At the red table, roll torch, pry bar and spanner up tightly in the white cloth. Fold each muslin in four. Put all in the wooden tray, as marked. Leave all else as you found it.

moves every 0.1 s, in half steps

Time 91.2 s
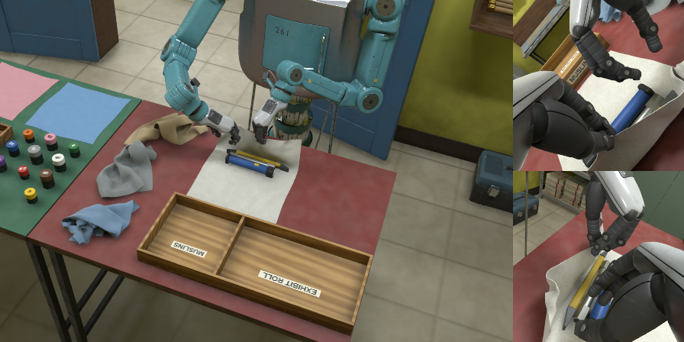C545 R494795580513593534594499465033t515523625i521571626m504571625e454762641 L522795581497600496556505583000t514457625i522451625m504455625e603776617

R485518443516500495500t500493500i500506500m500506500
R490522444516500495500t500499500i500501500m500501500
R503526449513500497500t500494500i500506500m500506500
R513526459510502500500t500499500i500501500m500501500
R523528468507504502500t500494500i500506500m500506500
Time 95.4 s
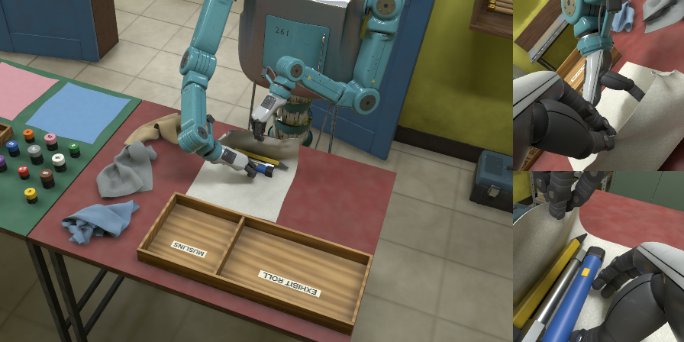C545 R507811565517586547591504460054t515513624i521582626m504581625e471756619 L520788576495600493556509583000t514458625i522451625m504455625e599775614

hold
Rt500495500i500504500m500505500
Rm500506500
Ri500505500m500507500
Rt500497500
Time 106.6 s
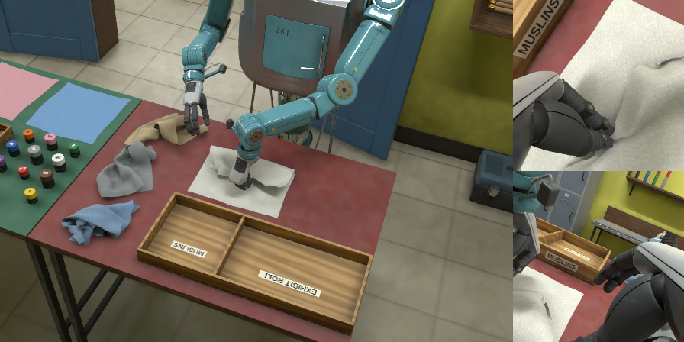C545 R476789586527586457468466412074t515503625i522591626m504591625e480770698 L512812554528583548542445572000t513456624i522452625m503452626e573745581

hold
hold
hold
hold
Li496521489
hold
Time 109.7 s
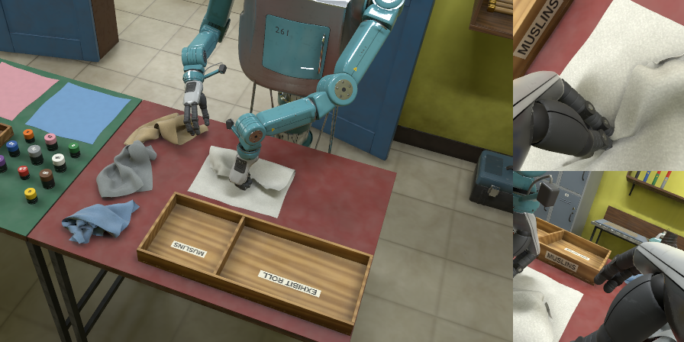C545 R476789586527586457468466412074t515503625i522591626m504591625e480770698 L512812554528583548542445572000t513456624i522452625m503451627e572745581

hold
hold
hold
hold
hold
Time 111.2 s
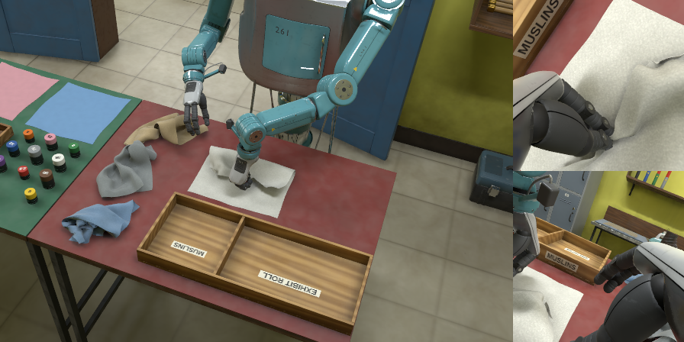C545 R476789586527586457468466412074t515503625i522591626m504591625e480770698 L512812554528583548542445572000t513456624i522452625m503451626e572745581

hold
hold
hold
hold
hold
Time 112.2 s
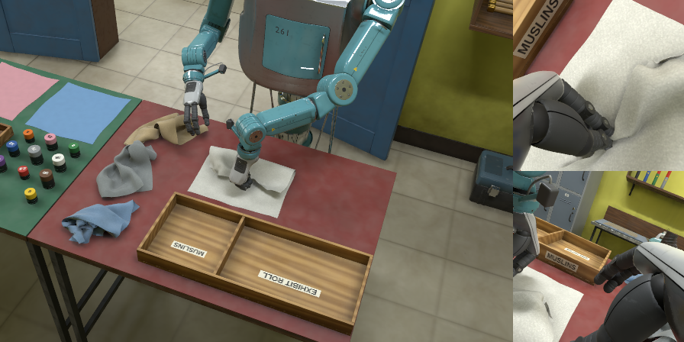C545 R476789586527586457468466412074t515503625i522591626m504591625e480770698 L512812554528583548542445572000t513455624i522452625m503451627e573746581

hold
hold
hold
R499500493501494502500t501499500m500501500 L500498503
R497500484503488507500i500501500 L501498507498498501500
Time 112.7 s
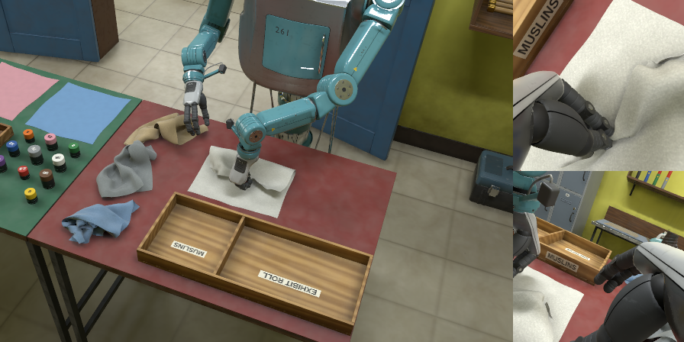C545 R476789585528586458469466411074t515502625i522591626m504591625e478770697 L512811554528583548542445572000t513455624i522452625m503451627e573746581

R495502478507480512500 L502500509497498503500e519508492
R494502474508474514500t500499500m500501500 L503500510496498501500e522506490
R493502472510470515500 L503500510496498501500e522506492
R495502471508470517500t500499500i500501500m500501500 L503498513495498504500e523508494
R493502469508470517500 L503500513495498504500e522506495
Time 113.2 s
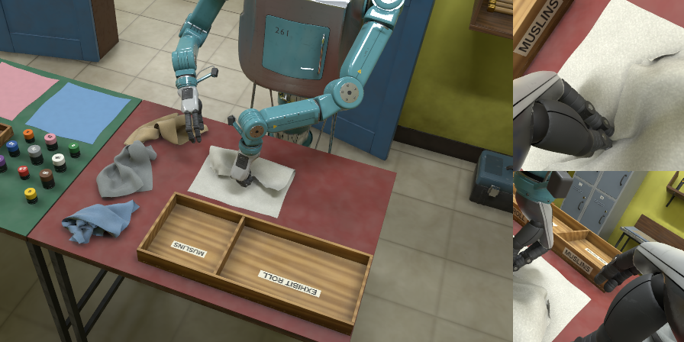C545 R474790579524592470495470405076t515501625i522592626m504593625e462768686 L512811557526586545542448575000t513455624i522452625m503451627e578748579

R493502469510472515500t500499500m500501500 L503500513495498504500e519504495
R493502469510472515500 L503500513497498503500
R495502471510470515500t500499500i500501500 L503498513497498503500
R497502471508470517500 L503500513495498504500
R499504470507472515500t500499500m500501500 L502500512495498504500
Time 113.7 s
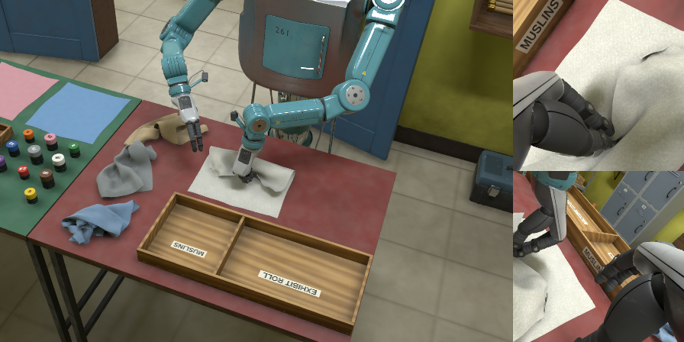C545 R473791571516597484525480405078t515500625i522593626m504593625e449763671 L513811560522588541542453578000t513455624i522452625m503451627e583750579

R504506466506470513500 L502500509
R508508465503470513500i499501500 L501500507497500500500
R514510463500468513500 L501502507
R517512463497468513500t500499500i500501500m500501500 L501502507498500501500
R518514462496468511500
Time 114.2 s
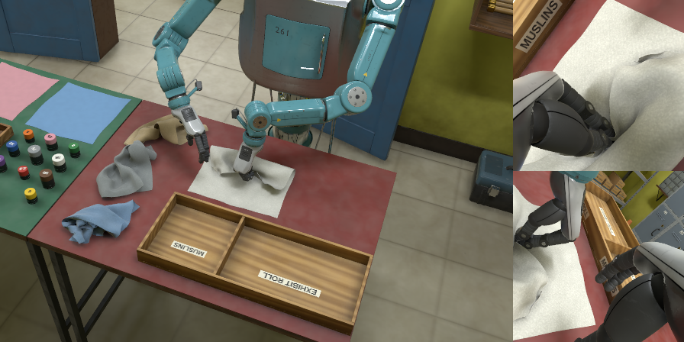C545 R475793562508599489552487416080t515499624i521595626m504594625e446760656 L513811562521589539542455579000t513455624i522452625m503451627e585751580

R520514464499468511500 L501502504498500501500
R520514464499468511500
R518514462497468513500i500501500m500501500 L501502504498500501500
R520514461497468513500 L501502504
R521514462499468511500t500499500 L501502504
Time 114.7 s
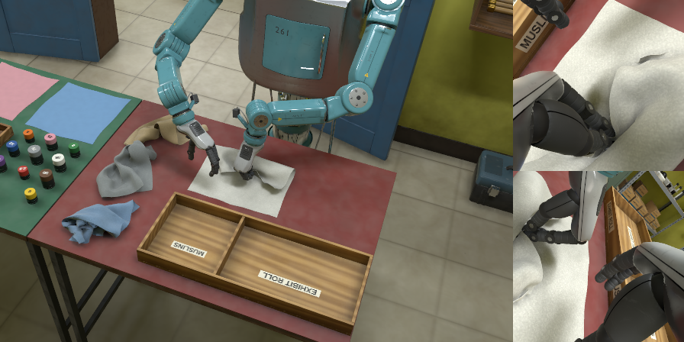C545 R480797552500599488576492435082t515498624i521595626m504595625e449758641 L513812563520590538543457579000t513455624i522452625m503451627e585752580

R525516464499470511500 L501502504498500501500
R529518466499472508500
R538520467502476506500
R545524466504480502500
R549526468507484499500
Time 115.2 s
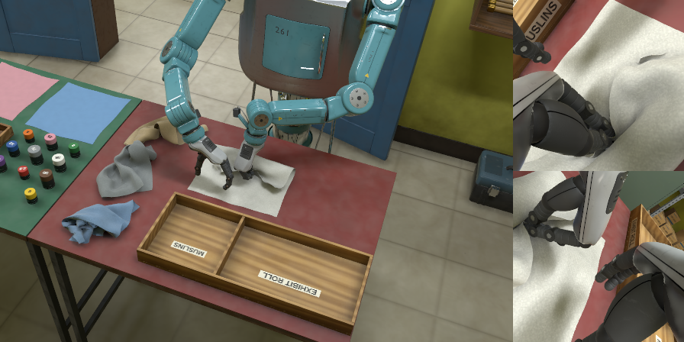C545 R488802543497599489590498456083t515497624i521596626m504596625e457755626 L513812563520590538543457580000t513455624i522452625m503451627e586752580

R549526471507484499500
R542524476506486501500
R532524482504490499500
R518524488504496499500
R511522494504500499500
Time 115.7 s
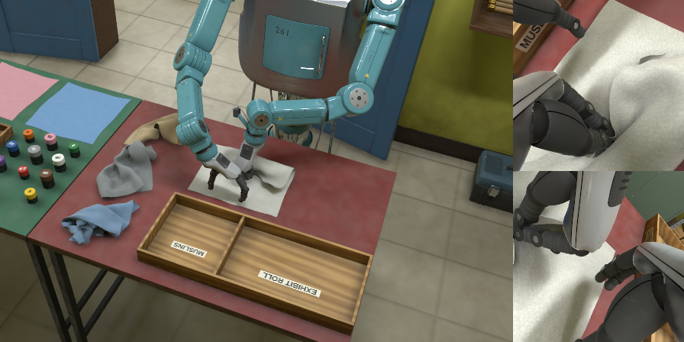C545 R498809538498600495594500465083t515497624i521596626m504596625e468751615 L513812563520590538543457580000t513455624i522452625m503451627e586752580

R505518496503500497500
R502514499
hold
hold
hold
R498504501
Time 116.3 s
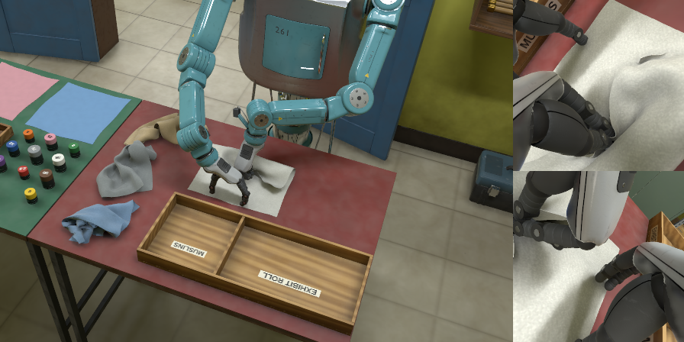C545 R499812537499600496594499465083t515497624i521596626m504596625e470750613 L513812563520590538543457580000t513455624i522452625m503451627e586752580

R500508500
R500510500
R500512500
R500514500501500502500t500501500
hold
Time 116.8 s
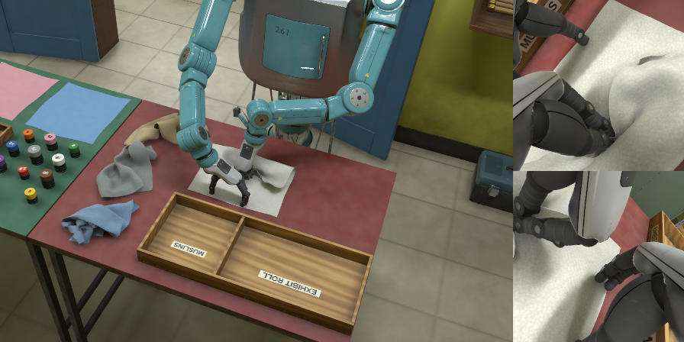C545 R499813537499600496594499465084t515496624i522595626m504595625e471749612 L513812563520591538543457580000t513455624i522452625m503451627e586752580

R498512501t500502500i499501499 L500502500
Rm500502500
Rt500503501m500502501
hold
Ri500501500
Rt499504500
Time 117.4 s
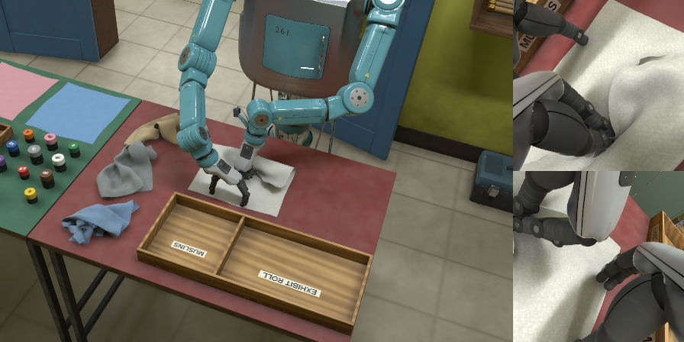C545 R499813537499600496594499465084t516497624i521597625m505595625e471749612 L513812563520591538543457580000t513455624i522452625m503451627e586752580

Ri500500501
Rm499503501
L500502503
L501502504
L502502506
Rt499503501i501499500 L502502506
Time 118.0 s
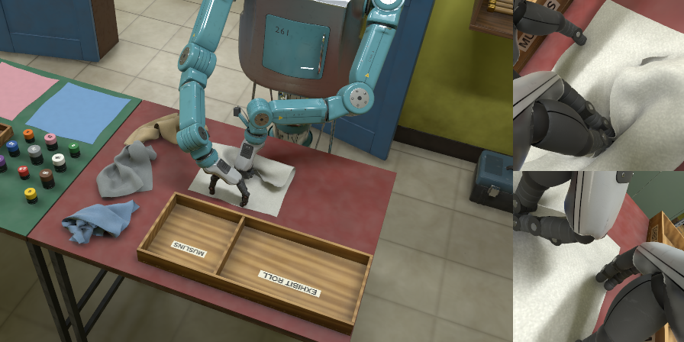C545 R499813537500600496594499465084t515498624i521597626m504596625e471749612 L513812564520591538543458580000t513455624i522452625m503451627e586753580

L503502507
L503502507
L503502507
R500512503i500499500m499503501 L502502509
Ri500498499 L502502509
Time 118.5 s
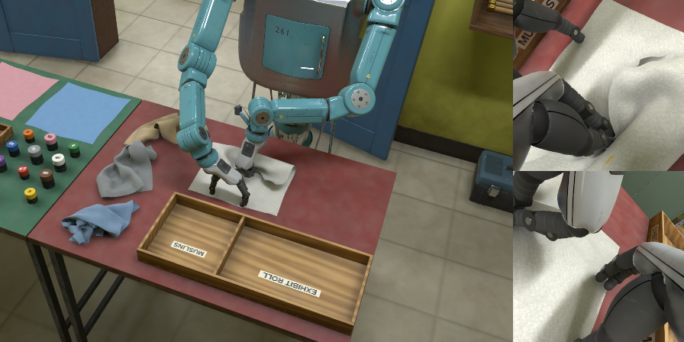C545 R499813537499600496594499465083t515498625i521596626m504596625e471750613 L514812566520591538543458580000t513455624i522452625m503451627e588753581

L502502509
Rm499503500 L502504509
R498512501i500501500 L503504510
L504504512
Ri500501501 L499502496
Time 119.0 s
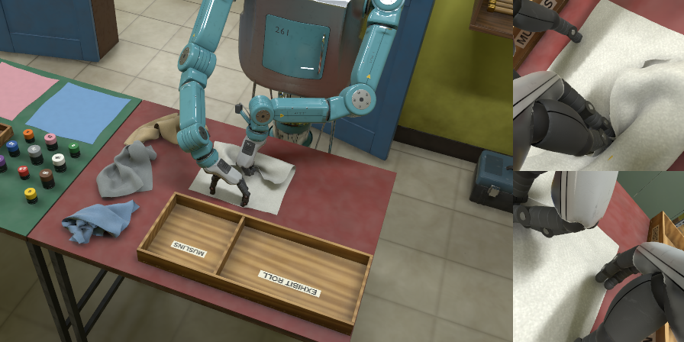C545 R499813537499600496594499466083t515498625i521595625m505597625e471750613 L515811567519591537543458580000t513455624i522452625m503450627e588754581

Rt499502500
hold
Rt499501500m498501501 L500502500
hold
Ri500501500m498500501
R497500500t499500500m499499500
R493492503501504502500i500500499
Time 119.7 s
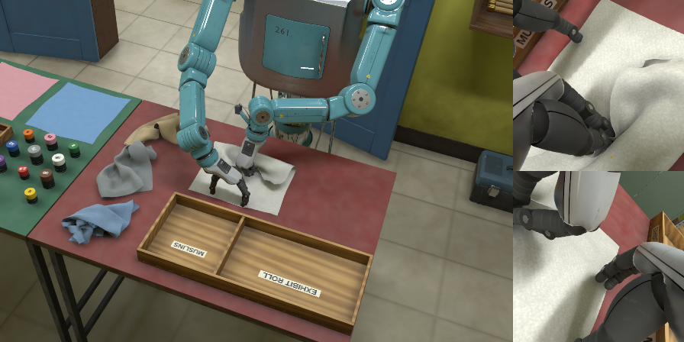C545 R499813537499600496594499466083t515499625i521596626m504597626e471750613 L514812566520591538543457580000t513455624i522452625m503450627e588754581

R485486507498508501500i500501500m500501500
R474476516498512501500t501506501i500497501m500499500
R465472520496518501500t501500500i500499500m501500500
R456474528494526499500t501500500i500499500
R449476536494530499500t500505500i500496500m500498500
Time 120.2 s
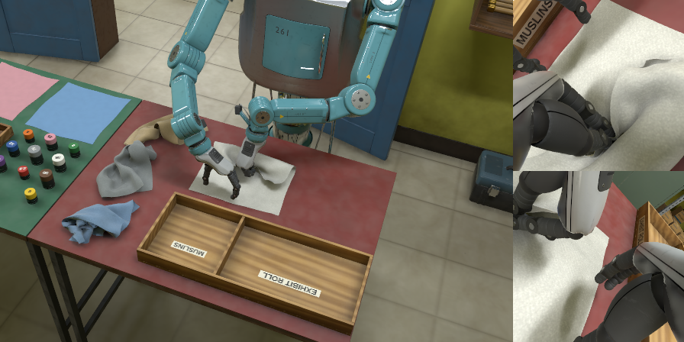C545 R491807541498600494588499453080t515500625i521594626m504596626e461755623 L514812566520590538543457580000t513455624i522452625m503450627e588754581

R445478540494532499500t500500499i500498500m500497500
R445482540492532499500t500503500i500497500m500498500
R446484541492532499500t500498500i500501500
R453484540494532499500t500501500i500501500
R465486539498532494500t500506500i500498500m500498500
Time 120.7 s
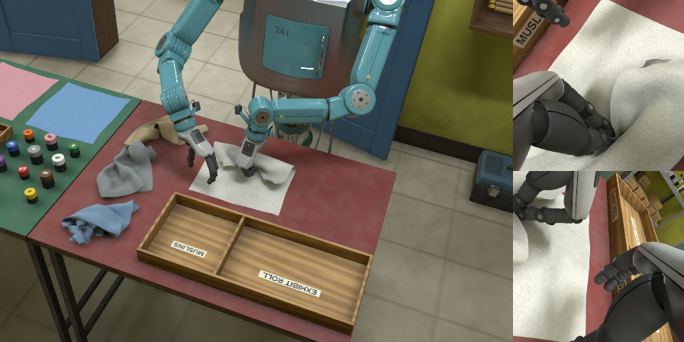C545 R477802552496599488570495429076t515502625i521593626m504594626e449759643 L514812566520590538543457580000t513455624i522452625m503450627e588754581

R477488539500530490500t500500499i500499500m500497500
R489490537500530487500t500502500i500498500m500498500
R496492537500530487500t500497500i500500499m500498500
R502494537502530486500
R505494537502530486500
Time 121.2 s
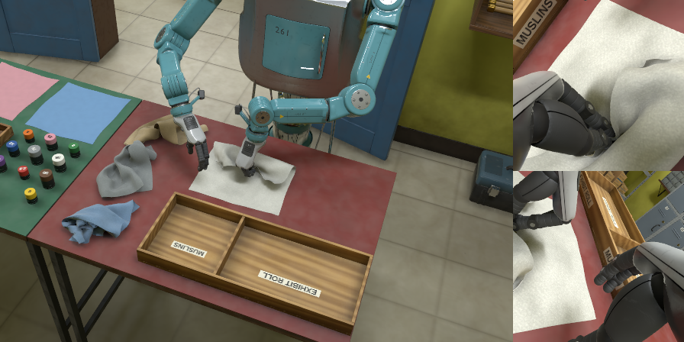C545 R474799562503599488547488412073t515503625i521590625m504591626e447762657 L514812566520590538543457580000t513455624i522452625m503450627e588754581

R505494537502530486500
R505494537502528486500i500499501m500499500
R505494537502528486500t500501500
R506494539502530486500
R509494537500530484500
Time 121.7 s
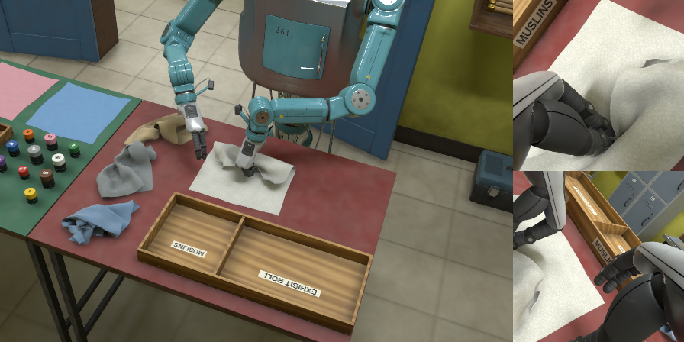C545 R476797572513598487520485403072t515503625i521590626m504590626e451765671 L514812566520590538543457580000t513455624i522452625m503450627e588754581

R513496536500530484500i500501500
R524500532500528484500t500505500i500498500m500498500
R535504528499528486500t500499500i500501500m500500499
R550510521496530485500t500499500i500500499
R562512517494530487500t500498500m499500500
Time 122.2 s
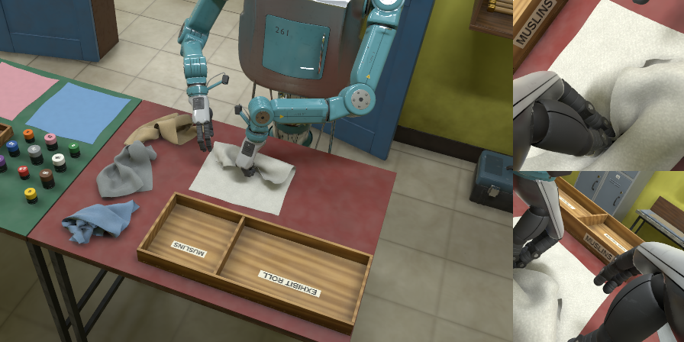C545 R484797580523595481490482402071t515504625i521590626m504590625e465770683 L514812566520590538543457580000t513455624i522452625m503450627e588754581

R568514514492528486500i500499500m500500501
R566518511492526486500
R556520509494522489500e585504529
R542520507497518493500e550498521
R528522506e518496513
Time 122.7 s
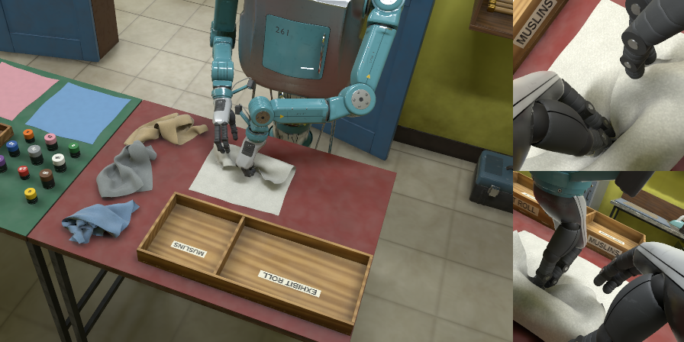C545 R499801582528591470467479408071t515504625i521589626m504590626e488773691 L514812566520590538543457580000t513455624i522452625m503450627e588754581

R515526503499502498500e498498507
R506528501e487498503
R500526500e486500501
R500524500e493500501
R500524500e496500501
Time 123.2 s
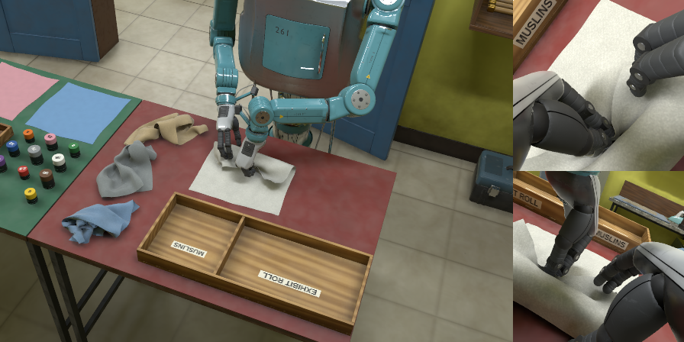C545 R501808582528591469466479408071t515504625i521589626m504590626e486773692 L514812566520590538543457580000t513455624i522452625m503450627e588754581

R500520500e493498501
R498516501e489500499
Re492500499
R501508502t499501500
Rm500499499
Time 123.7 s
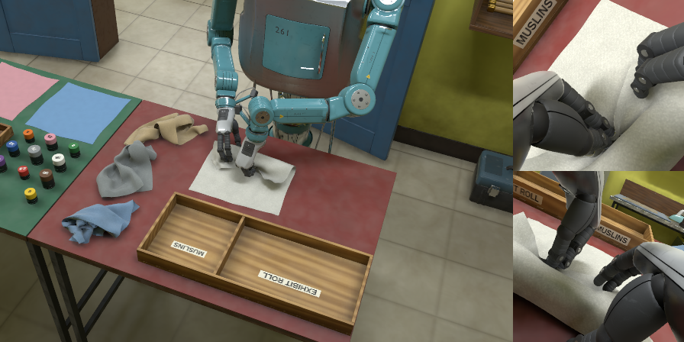C545 R501811583528591469466479408070t516505624i521589626m504589625e484773692 L514812566520591538543457580000t513455624i522452625m503450627e588754581

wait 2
Rt499501500m500499500
Rt499502500i500499500
Rt499509500i500495500m500497500
Rt500515500i500491500m500495500
Rt500517499i500490500m500494500
R499506498t499498500i500501500m500498501
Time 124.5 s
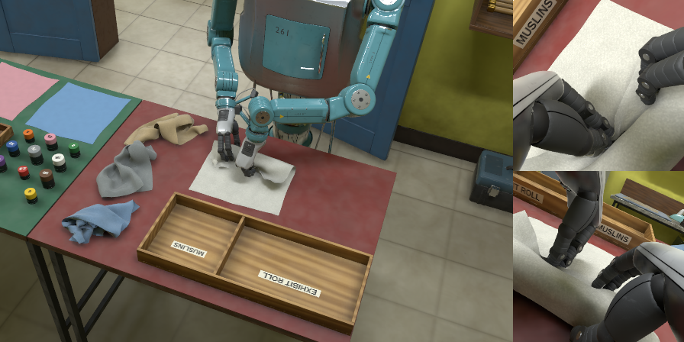C545 R501811582528591469466479408050t516518624i521580626m504584625e484773692 L514812566520590538543457580000t513455624i522452625m503450627e588754581

Rt498491500i500503500
Rt498489500i500504500
Rt498490500m499499500
Rt497490500
Rt498495500i500499500m500498499
Rt499501500
Rt499506500i500497500m500498500
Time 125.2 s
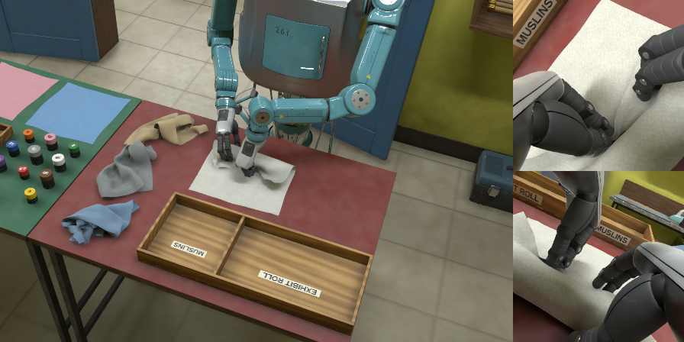C545 R501811582528591469466479408058t516511624i521584626m504584625e484773692 L514812566520590538543457580000t513455624i522452625m503450627e588754581

R501506502t499512499i500494500m500497500
Rt500519497i500489499m500494499
Rt500518497i500488499m500492499
Rt499495500i500500499m500498500
Rt498494501
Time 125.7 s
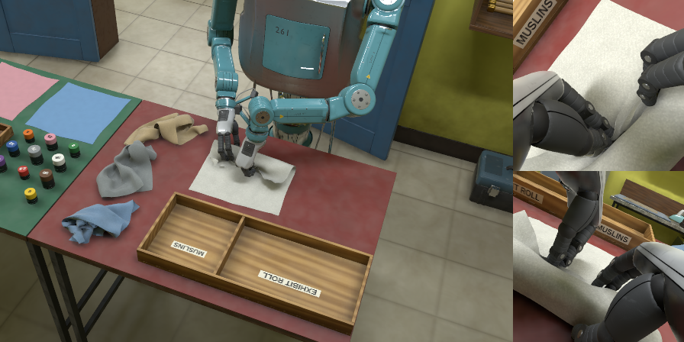C545 R501811582528591469466479408047t516518624i521579625m504581625e485773692 L514812566520591538543457580000t513455624i522452625m503450627e588754581

Rt499500500i500498500m500499500
Rt499507500i500495500m500498500
Rt500512499i500492500m500496500
R500504500t500514498i499491499m500496499
Rt500518497i499488499m500494499
Rt500520496i499487498m500493499
Ri499486498
R500506500
Rt501520496
hold
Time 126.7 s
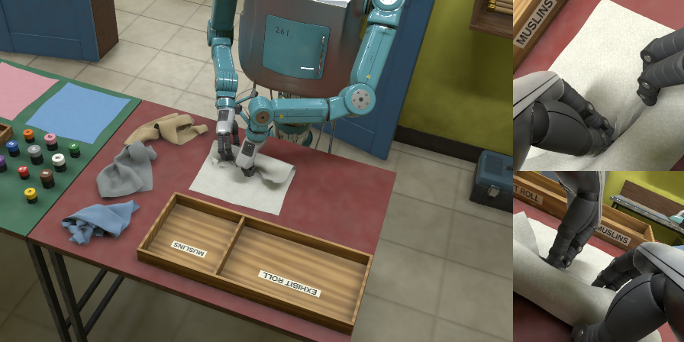C545 R501811582528591468466478408046t516518624i521578625m504581625e485773692 L514812566520591538543457580000t513455624i522452625m503450627e588754581

Ri500486498
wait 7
L499500498t506472486i497519491m502512493
L499500496t504483493i498511495m502507495
L498500494t503502499i500496500m500496498
L498498494t502503500i500494501m498499498
L498494494t502509500i499492500m499494498
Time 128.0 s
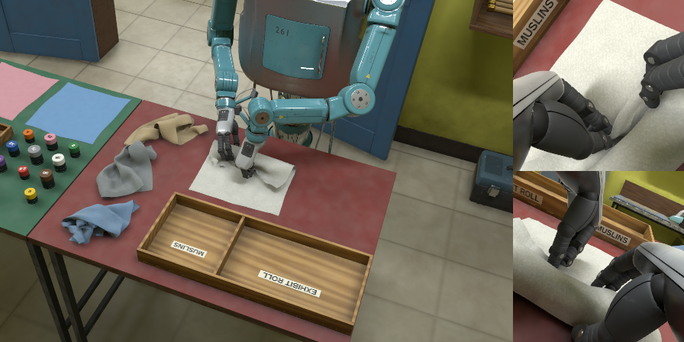C545 R501811582528591468466478408046t516518624i521578625m504581625e485773692 L514812565520590538543457580000t513456624i522448626m504446626e587753581

L498492494498500501500t503506501m500498499
L501486494497496505500t502511500i498491498m499492499
Rm500493499 L502478493498494510500t501504500i499496500m500497500
L505472493497494513500t500507500i500493500m500493500
L506470495497494513500t499503500i501497501m500496501
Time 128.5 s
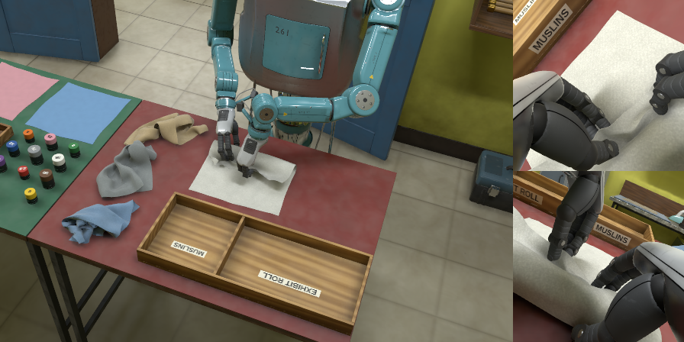C545 R501811582528591468466478408046t516518624i522578625m504580625e485773692 L514807564513592536543462582012t516467624i521439625m504440625e591753580

L507474497494492512500t499508500i501493500m500491500
L510476500493492513500t500503500i500498500m500497500
L514480502491494515500t500507500i500494500m500493500
L517484505490494516500t500502500i500498500m500498500
L519488508490492516500t500507500i500493500m500493500
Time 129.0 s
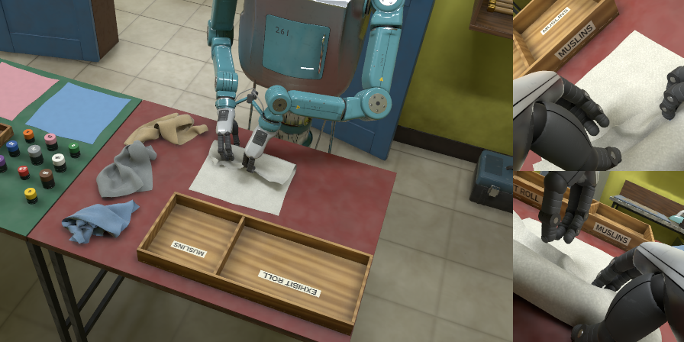C545 R501811582528591468466478408046t516518624i522578625m504580625e485773692 L517801564498595530542474587028t515475624i521432625m504431625e601756580

L522488508488492517500t500502500i500498500m500498500
L522490508488492517500t500507500i500493500m500493500
L521490506488494517500t500503500i500498500m500498500
L519490508488494517500t500508500i500493500m500493500
L520490509488492517500t500502500i500498500m500498500
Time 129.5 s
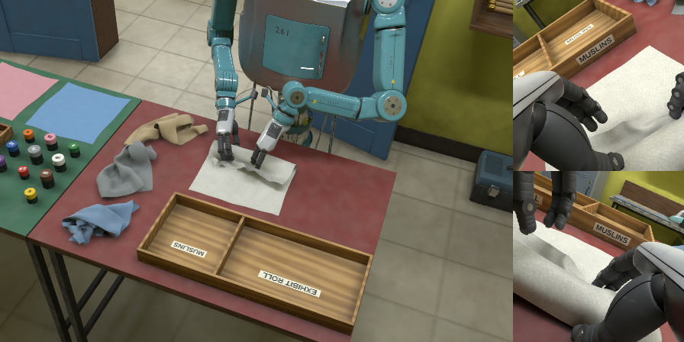C545 R501811582528591468466478408046t516518624i522578625m504580625e485773692 L521798565481596518539490592041t515481624i521425625m504425625e613760584

L520492509490492516500t500507500i500493500m500494500
L520496509489494514500t500502500i500498500m500499500e541506519
L518502509486496514500t500507500i500493500m500493500e539506520
L514506511484498515500t500502500i500498500m500498500
L513508513483500514500t500507500i500494500m500493500
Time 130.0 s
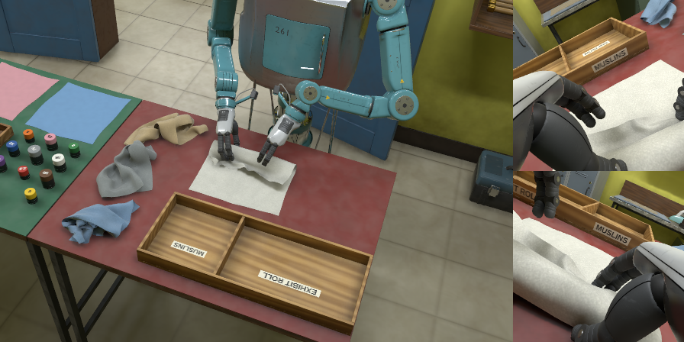C545 R501811582528591468466478408046t516518624i522578625m504580625e485773692 L526797568467594505534507594055t515488624i521418625m504418625e624762590

L512510511483502514500t500502500i500499500m500499500
L510508510486502511500t500507500i500493500m500494500
L509508508491500508500t501509500i500491500m500491500
L504504505495500504500
hold
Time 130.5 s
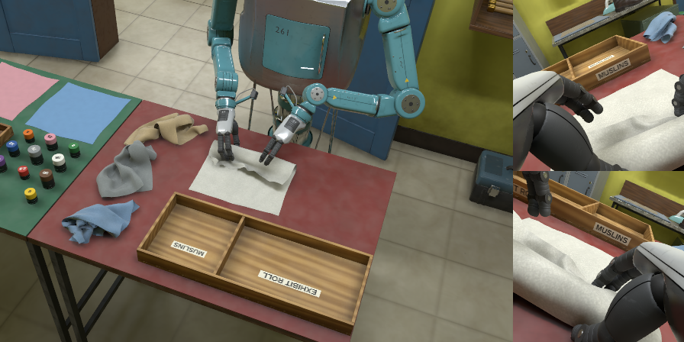C545 R501811582528591468466478408046t516518624i522578625m504580625e485773692 L528798570459591495534520592074t515498624i521408625m504408625e630764596

Lt500502500
L500502500
hold
L500504500
L500508500
L501514502503500500500t500501500i500499500
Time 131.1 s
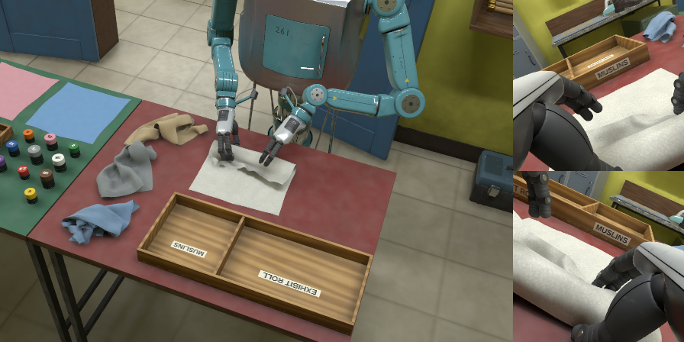C545 R501811582528591468466478408046t516518624i522578625m504580625e485773692 L528800570459591496534520592078t515500624i521407625m504407625e630764596

L501518502
L501520502503500500500i500498500m500499500
L500522503503500500500
L501524502
L501524502502500499500
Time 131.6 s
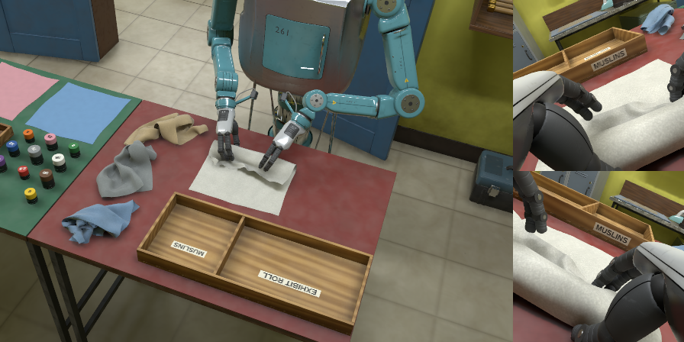C545 R501811582528591468466478408046t516518624i522578625m504580625e485773692 L528805571459591498534518592080t515501624i522405625m504406625e630765598

L501522502i500501500
L500522503502500499500e499500498
L498520501
L499516498
L500510500
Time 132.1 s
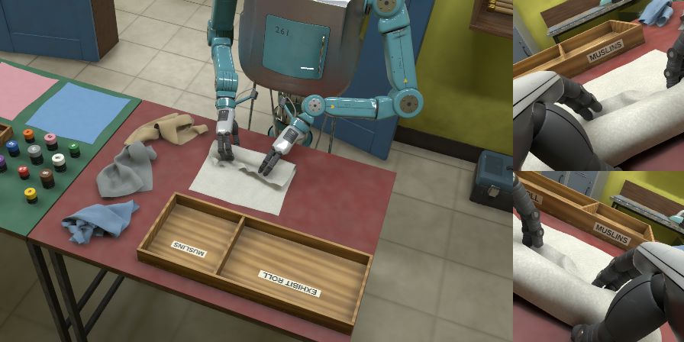C545 R501811582528591468466478408046t516518624i522578625m504580625e485773692 L528810571460591499534516593080t515501624i521406625m504406625e630766599

L502506499
hold
L500500500
hold
Lt500497500i500502500m500503500
Lt500495500i500503500m500502500
Lt500498500
Lt500498500i500502500m500501500
Lt500492501i499506501m500504500
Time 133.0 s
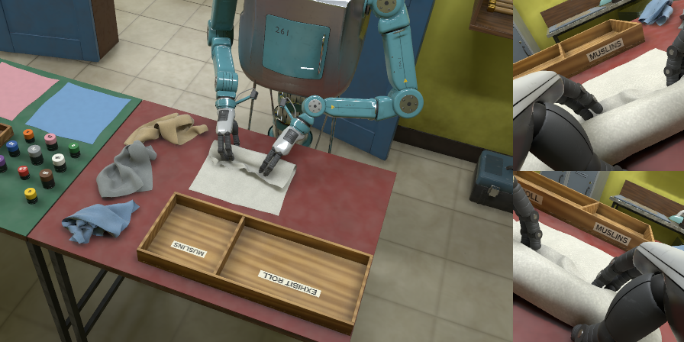C545 R501811582528591468466478408046t516518624i522578625m504580625e485773692 L528811571460591498534517593074t515497624i521409625m504408625e630766599

L500502500t500496500i500504500m500505500
Lt500498500i500501500m500501500
Lt500494500i500504500m500502500
Lt500498500i500503500m500505500
L501500502t500497500i500504500
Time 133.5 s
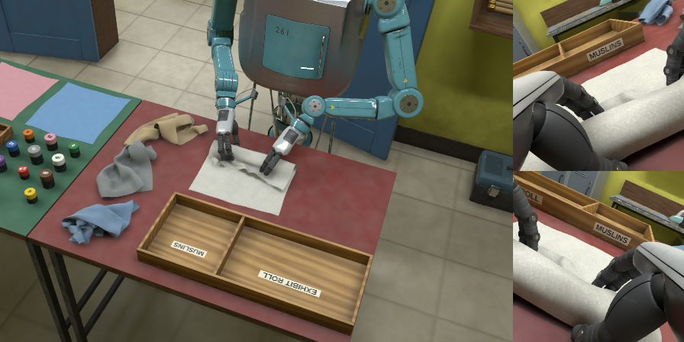C545 R501811582528591468466478408046t516518624i522578625m504580625e485773692 L528811571460591498534517593060t515490625i521415626m504414625e630766599

Lt500497500i500504500m500505500
Li500504500m500505500
Lt500497500i500505500m500505500
Lt500497500m500505500
L498502501t500497500i500505500m500505500
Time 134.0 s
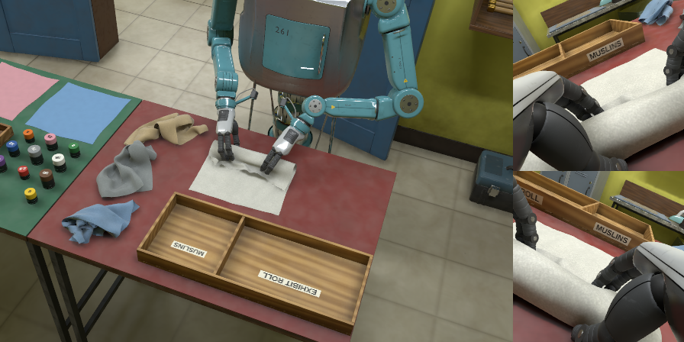C545 R501811582528591468466478408046t516518624i522578625m504581625e485773692 L529811571460591498534517593052t515487625i521420626m504420626e630766599

L500502503498500501500t500496500i500505500m500505500
Li500505500m500506500
Lt500495500i500505500m500506500
Li500506499m500506499
Lm500502499
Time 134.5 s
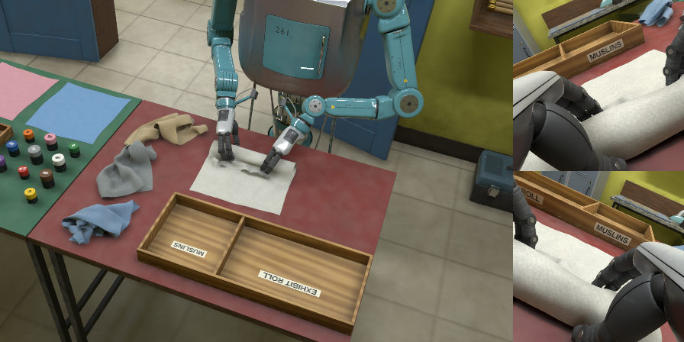C545 R501811582528591468466479408046t515518624i522578625m504581626e484773692 L529811571459591498534518592049t515486625i521422626m504423626e630766600

Lt500494499i500505499m500504499
Lt501486498i500509499m501506499
Lt501479496i500513498m501509498
Lt501478496i500514498m500510498
hold
Rt502521496 L500500500
hold
Li499514497
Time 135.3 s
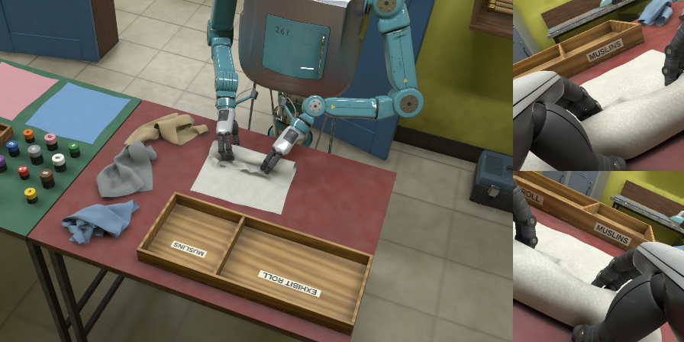C545 R501811582528591468466479408046t515518624i522578625m504581626e484773692 L528811572459591498534517592047t515485625i521424625m504422626e630766600

hold
hold
Rm500492498
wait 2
R499506498506502498500 L500500497504500499500t502478496
R497504497512502496500 L500498497510500497500
R496502495518502493500 L499496496516500495500
